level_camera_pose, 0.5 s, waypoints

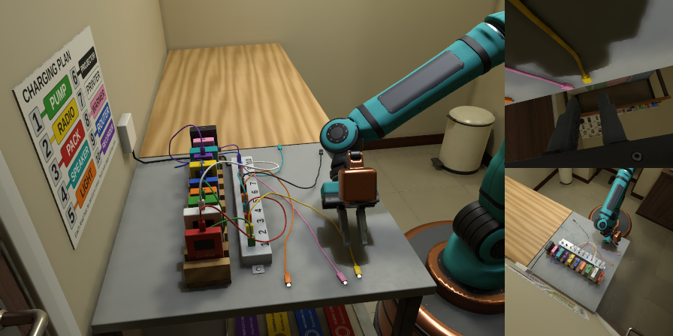R 185 550 592, 1 59 -81, 100 0 1, 22. Base. Camera 1399, -2 53 85, 100 4 0
R546637398501559419600500501022 B500500500

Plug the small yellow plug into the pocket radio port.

R547646390
